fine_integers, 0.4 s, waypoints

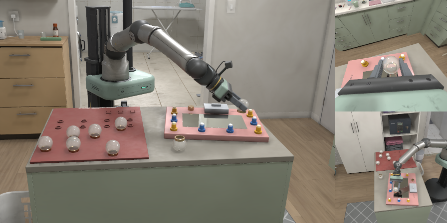R 868 46 111, 58 56 -59, 70 -72 0, 44. Base. Camera 1679 -988 563, -72 60 -35, 63 78 3
86834,4551,11075,-23495,-9567,-11941,4363,0,0,0

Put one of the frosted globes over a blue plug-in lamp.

81829,-8629,10439,-22705,-10360,-11678,3336,-4,6,0
